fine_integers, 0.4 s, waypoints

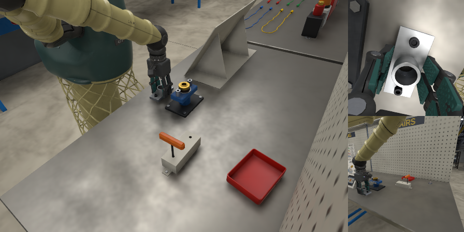R 485 -72 886, -1 0 -100, -100 2 1, 48. Base. Camera 1015 -677 1458, -46 58 -67, 82 57 -6
48474,-7180,88608,21919,-22436,-39,4775,0,0,0

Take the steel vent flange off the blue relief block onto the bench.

48438,-7209,88182,21933,-22436,-36,6592,-2,6,1
